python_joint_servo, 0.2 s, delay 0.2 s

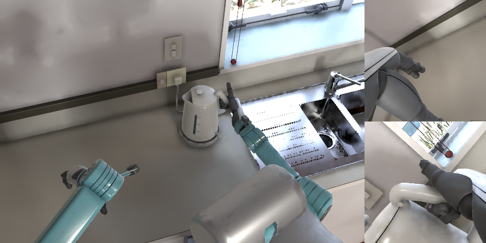R joints 6 32 16 89 5 -7 119, 571 -523 990, 94 34 3, 34 -94 -5, 0, tips 64 96 80, 19 38 67, 5 42 62. L joints 116 32 -79 111 76 -96 76, 480 99 1197, 0 0 -100, -100 0 0, 96, tips 15 12 123, 21 -106 124, 4 -106 125. Torso joints 324. Camera -74 392 2179, 42 -49 -76, -75 -67 2
right.servo_j([0.097, 0.556, 0.274, 1.547, 0.093, -0.128, 2.068])
right.gripper.move(0.000)
right.move_thumb(0.064, 0.096, 0.080)
right.move_index(0.019, 0.038, 0.067)
right.move_middle(0.005, 0.042, 0.062)
left.servo_j([2.020, 0.564, -1.382, 1.929, 1.333, -1.678, 1.328])
left.gripper.move(0.096)
left.move_thumb(0.015, 0.012, 0.123)
left.move_index(0.021, -0.106, 0.124)
left.move_middle(0.004, -0.106, 0.125)
torso.move(0.324)

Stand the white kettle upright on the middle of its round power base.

right.servo_j([0.101, 0.539, 0.272, 1.516, 0.093, -0.093, 2.063])
right.move_thumb(0.064, 0.096, 0.079)
right.move_index(0.020, 0.040, 0.063)
left.servo_j([2.020, 0.568, -1.381, 1.934, 1.334, -1.678, 1.330])
